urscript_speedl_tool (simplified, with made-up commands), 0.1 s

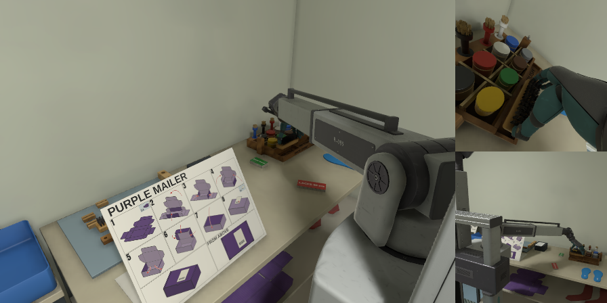R 272 589 1258, -2 100 1, 74 1 67, 93, tips 15 -13 120, 21 108 117, 4 108 121, -12 104 119, -28 101 99. Base. Camera 675, -1 46 89, 100 2 0

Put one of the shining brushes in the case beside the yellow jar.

speedl(in_tool([0.000, 0.000, 0.000, 0.00, 0.00, 0.00]), a=5)
rq_move(4)
set_thumb([0.000, 0.000, 0.000])
set_index([0.000, 0.000, 0.000])
set_middle([0.000, 0.000, 0.000])
set_ring([0.000, 0.000, 0.000])
set_little([0.000, 0.000, 0.000])
set_base([0.000, 0.000, 0.00])
